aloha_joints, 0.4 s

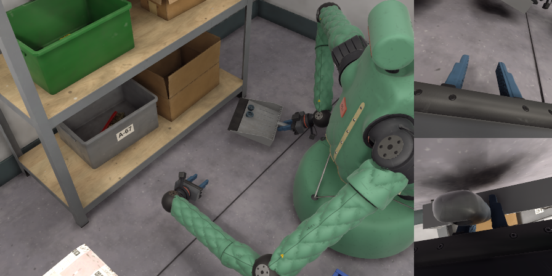R joints -35 77 -50 139 -54 -83 121, 255 -421 69, 81 -30 -51, 35 94 0, 22. L joints 45 21 -70 77 121 -72 87, 655 -128 63, -56 -76 -34, -81 59 0, 48. Torso joints 42. Camera 664 1032 1548, -2 -69 -73, -100 5 -2
[0.787, 0.358, -1.228, 1.343, 2.110, -1.261, 1.522, 0.43, -0.609, 1.349, -0.871, 2.434, -0.944, -1.446, 2.109, 0.20, 0.042]

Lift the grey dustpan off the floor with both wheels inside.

[0.787, 0.358, -1.229, 1.341, 2.111, -1.261, 1.520, 0.43, -0.608, 1.344, -0.873, 2.428, -0.956, -1.450, 2.109, 0.00, 0.049]
